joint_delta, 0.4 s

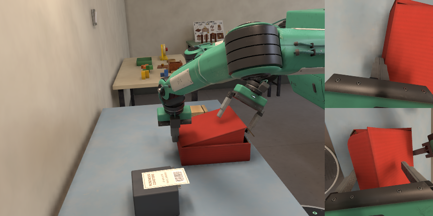R joints 78 15 -98 138 40 -100 27, 382 17 99, 55 17 -82, 83 0 56, 110. L joints 98 22 -116 93 104 -54 -24, 591 16 54, 0 -25 -97, -100 0 1, 0. Torso joints 572. Base. Camera 645 960 492, -2 -95 -32, -100 4 -6

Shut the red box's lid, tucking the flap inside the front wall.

R521500539506544487492499 L500500500500500500500505 B500500500
